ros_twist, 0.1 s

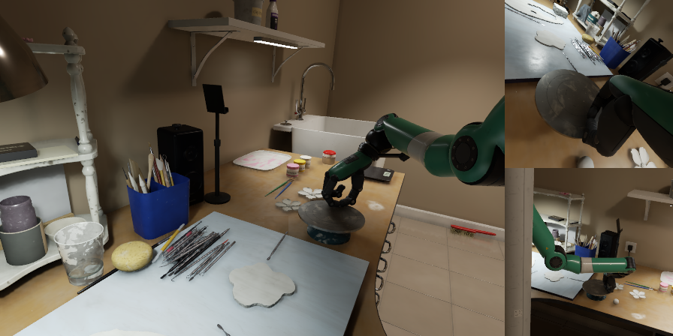R 72 -559 58, 5 -1 -100, 99 -10 5, 0, tips 24 48 133, 28 67 134, 9 54 91. Camera 532 145 439, -25 -91 -32, -97 25 4

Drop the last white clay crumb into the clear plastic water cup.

twist: {linear: {x: 0.008, y: -0.004, z: 0.046}, angular: {x: 0.00, y: 0.00, z: 0.00}}
gripper: {position: 0.000}
thumb: {thumb_x: 0.000, thumb_y: 0.000, thumb_z: 0.000}
index: {index_x: 0.000, index_y: 0.000, index_z: 0.000}
middle: {middle_x: 0.000, middle_y: -0.002, middle_z: -0.015}
